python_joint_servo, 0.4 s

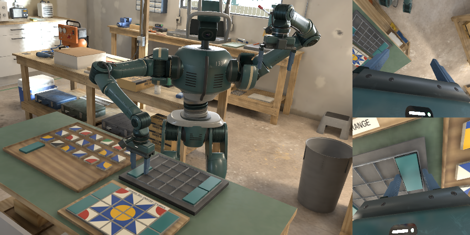R joints 95 52 -118 99 -90 66 84, 458 -277 34, -1 1 -100, -62 -79 0, 57. L joints 157 46 -119 99 -45 107 -132, 349 242 458, 1 0 -100, 0 100 0, 110. Torso joints 424. Base. Camera 1681 -238 750, -93 7 -37, 5 100 7
right.servo_j([1.651, 0.905, -2.057, 1.719, -1.574, 1.143, 1.466])
right.gripper.move(0.057)
left.servo_j([2.744, 0.811, -2.076, 1.728, -0.777, 1.860, -2.309])
left.gripper.move(0.110)
torso.move(0.424)
base.move(0.000, 0.000, 0.000)

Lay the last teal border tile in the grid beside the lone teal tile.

right.servo_j([1.725, 1.098, -2.064, 1.791, -1.570, 1.207, 1.334])
